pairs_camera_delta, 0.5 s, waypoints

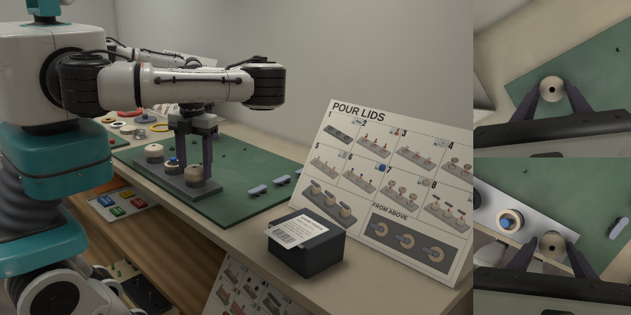R -114 38 1100, 1 92 39, 87 18 -45, 70. L -91 -94 1514, 24 86 45, 35 36 -86, 58. Base. Camera 528, -1 -92 -39

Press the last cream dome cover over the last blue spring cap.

R: position x=+52 y=-37 z=+2 | L: position x=-15 y=-1 z=-74 rotation rx=+0.0 ry=-0.2 rz=+0.4 grip=-10 | base forward=+0 left=+0 turn_left=+0.0
